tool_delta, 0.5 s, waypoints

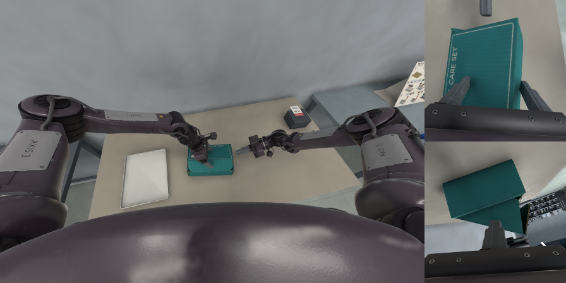R 136 664 339, -89 44 -13, 2 -25 -97, 0. L -10 652 305, 43 90 -5, 4 -7 -100, 90. Base. Camera 791, 0 85 52, 100 0 0

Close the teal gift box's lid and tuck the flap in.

R478399549507556479500 L497496503504499501484 B500500500
